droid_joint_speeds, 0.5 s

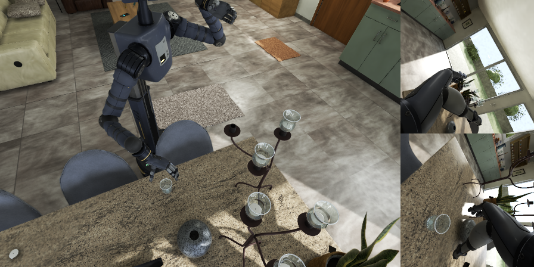R joints -26 25 50 116 -124 71 114, 329 -552 193, 20 -43 -88, 88 48 -3, 96, tips 15 -12 123, 21 106 124, 4 106 125, -13 107 122, -28 104 102. L joints 62 28 -12 143 53 -85 136, 410 65 708, 23 -97 13, -97 -20 16, 96, tips 15 12 123, 21 -106 124, 4 -106 125, -13 -107 122, -28 -104 102. Torso joints 804. Camera 621 -932 1087, -18 60 -78, 95 30 1

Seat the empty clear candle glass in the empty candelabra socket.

[0.01, -0.09, 0.06, -0.15, 0.14, -0.06, -0.03, 0.00, 0.000, 0.000, 0.000, 0.000, 0.000, 0.000, 0.000, 0.000, 0.000, 0.000, 0.000, 0.000, 0.000, 0.000, 0.000, 0.00, 0.00, 0.00, 0.00, 0.00, 0.00, 0.00, 0.00, 0.000, 0.000, 0.000, 0.000, 0.000, 0.000, 0.000, 0.000, 0.000, 0.000, 0.000, 0.000, 0.000, 0.000, 0.000, 0.000]
